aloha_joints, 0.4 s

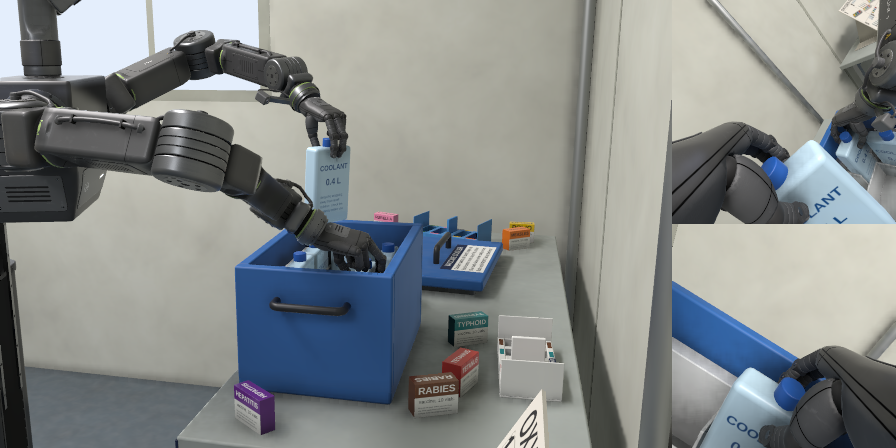R joints 91 35 -115 106 22 -67 121, 601 -117 196, 35 13 -93, 90 -32 29, 30, tips 13 17 104, 20 60 105, 5 59 104, -9 35 47, -18 35 43. L joints 121 45 -117 105 105 -30 6, 554 80 383, 15 -19 -97, -62 75 -25, 30, tips 13 -16 104, 20 -59 105, 5 -59 105, -8 -36 47, -19 -36 42. Torso joints 700. Base. Camera 443 -1349 580, 8 97 -23, 100 -9 0
[2.115, 0.789, -2.046, 1.841, 1.838, -0.516, 0.101, 0.37, 0.013, -0.016, 0.104, 0.020, -0.059, 0.105, 0.005, -0.059, 0.105, -0.008, -0.036, 0.047, -0.019, -0.036, 0.042, 1.589, 0.612, -2.013, 1.852, 0.391, -1.176, 2.105, 0.37, 0.013, 0.017, 0.104, 0.020, 0.060, 0.105, 0.005, 0.059, 0.104, -0.009, 0.035, 0.047, -0.018, 0.035, 0.043, 0.700, 0.000, 0.000, 0.000]

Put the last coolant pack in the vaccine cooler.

[2.119, 0.791, -2.046, 1.843, 1.838, -0.519, 0.102, 0.19, 0.015, -0.044, 0.095, 0.019, -0.047, 0.102, 0.005, -0.047, 0.101, -0.008, -0.036, 0.046, -0.018, -0.036, 0.042, 1.532, 0.601, -2.018, 1.825, 0.329, -1.170, 2.133, 0.19, 0.017, 0.043, 0.096, 0.019, 0.049, 0.102, 0.005, 0.050, 0.101, -0.009, 0.036, 0.047, -0.018, 0.035, 0.042, 0.700, 0.000, 0.000, 0.000]
